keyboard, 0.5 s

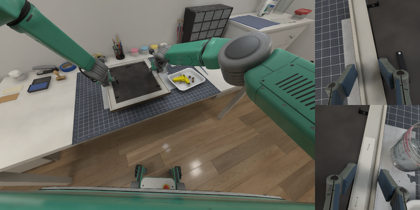R -21 438 631, -24 79 57, 92 0 39, 38. L -309 438 509, -24 79 57, 92 0 39, 38. Base. Camera 1278, 0 80 60, 100 0 0

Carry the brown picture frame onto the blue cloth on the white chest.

R> d39 r73 s45 e9 x10 L> d24 r75 e8 x38
